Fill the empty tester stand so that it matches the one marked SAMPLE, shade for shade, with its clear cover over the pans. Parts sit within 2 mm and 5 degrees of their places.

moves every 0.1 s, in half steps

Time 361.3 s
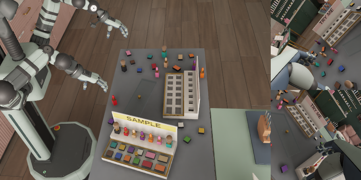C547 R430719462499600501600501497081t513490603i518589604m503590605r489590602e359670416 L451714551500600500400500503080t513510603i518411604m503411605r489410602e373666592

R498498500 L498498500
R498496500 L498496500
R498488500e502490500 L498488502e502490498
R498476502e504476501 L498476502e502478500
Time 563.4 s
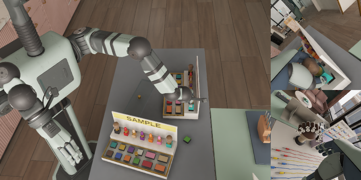C547 R432670353500600501576501435081t513490603i518589604m503590605r489590602e348621361 L540758463517598498489500401019t512476604i519445605m505444605r492464546e485661453

hold
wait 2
L500498502
L499498504
hold
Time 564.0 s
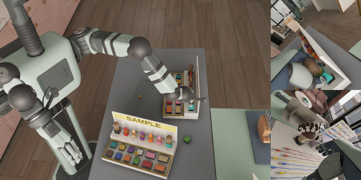C547 R432670353500600501576501435081t513490603i518589604m503590605r489590602e348621361 L540758463518598498489500401019t512476604i519445605m505444605r492464546e485661453

hold
hold
L498502500504498499500
L498506498509494495500
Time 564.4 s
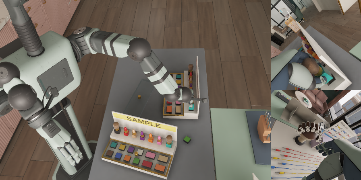C547 R432670353500600501576501435081t513490603i518589604m503590605r489590602e348621361 L540759463518598500490502401019t512476604i519445605m505444605r492464546e485662452

L496508497507494495500
L496508499
L498508502
L498508502
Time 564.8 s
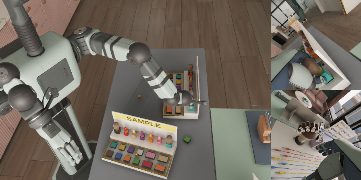C547 R432670353500600501576501435081t513490603i518589604m503590605r489590602e348621361 L540761463520598503492504400019t512476604i519445605m505444605r492464546e484666450

L497508504
L498508502t502488497m500507498
L498510502
L498510502
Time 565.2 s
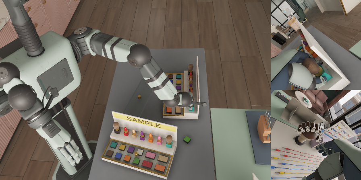C547 R432670353500600501576501435081t513490603i518589604m503590605r489590602e348621361 L540763463520598503492504400019t513477604i519445605m505445605r492464546e484668450

L498510502
L500508502
L500506502
L498502502
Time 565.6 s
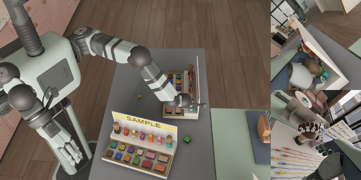C547 R432670353500600501576501435081t513490603i518589604m503590605r489590602e348621361 L540765463520598503492504400019t513477604i519445605m505445605r492464546e484670450

hold
hold
Lt500490498i500505499m500505498
Lt500497500i500502500m500502500
